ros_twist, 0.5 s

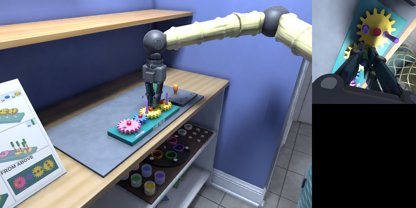R 749 -161 86, -1 3 -100, -96 -27 0, 11. Base. Camera 215 474 491, 57 -69 -45, -77 -64 0

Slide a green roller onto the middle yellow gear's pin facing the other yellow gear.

twist: {linear: {x: -0.002, y: 0.000, z: 0.000}, angular: {x: 0.00, y: 0.00, z: 0.00}}
gripper: {position: 0.033}
cmd_vel: {linear: {x: 0.000, y: 0.000}, angular: {z: 0.000}}
